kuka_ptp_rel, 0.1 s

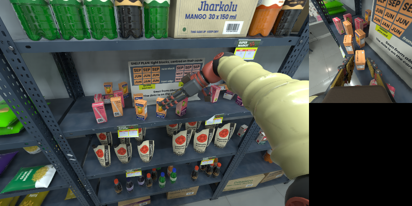R joints 18 -10 15 87 46 79 -84, 549 34 90, 37 62 -69, 86 -51 1, 44. Torso joints 37. Base. Head -10 32. Camera 62 175 400, 83 -15 -53, -17 -98 0

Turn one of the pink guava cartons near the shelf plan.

GRIP(48.5)
